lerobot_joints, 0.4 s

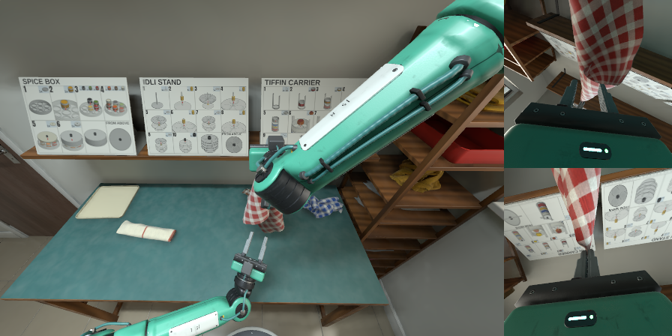R joints 140 9 -129 135 42 -83 139, 536 -51 1357, 97 -1 -25, 1 100 -1, 2. L joints 10 22 -73 96 -116 -62 123, 440 -22 1022, 82 -33 48, 37 93 1, 42. Torso joints 830. Base. Head 0 42. Camera 138 0 1627, 74 0 -67, 0 -100 0
{"right_j1.pos": 139.5, "right_j2.pos": 9.3, "right_j3.pos": -129.0, "right_j4.pos": 135.4, "right_j5.pos": 41.7, "right_j6.pos": -83.3, "right_j7.pos": 138.5, "right_grip.pos": 2, "left_j1.pos": 9.8, "left_j2.pos": 21.7, "left_j3.pos": -72.7, "left_j4.pos": 95.8, "left_j5.pos": -116.0, "left_j6.pos": -61.6, "left_j7.pos": 123.2, "left_grip.pos": 38, "t1.pos": 829.5, "forward.pos": 0.0, "left.pos": 0.0, "turn_left.pos": 0.0, "pan.pos": 0.0, "tilt.pos": 42.0}

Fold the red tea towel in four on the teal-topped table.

{"right_j1.pos": 139.6, "right_j2.pos": 9.2, "right_j3.pos": -129.0, "right_j4.pos": 135.5, "right_j5.pos": 41.7, "right_j6.pos": -83.4, "right_j7.pos": 138.5, "right_grip.pos": 0, "left_j1.pos": 15.0, "left_j2.pos": 15.6, "left_j3.pos": -73.9, "left_j4.pos": 83.9, "left_j5.pos": -123.8, "left_j6.pos": -71.3, "left_j7.pos": 130.8, "left_grip.pos": 30, "t1.pos": 829.6, "forward.pos": 0.0, "left.pos": 0.2, "turn_left.pos": 0.0, "pan.pos": 0.0, "tilt.pos": 42.0}
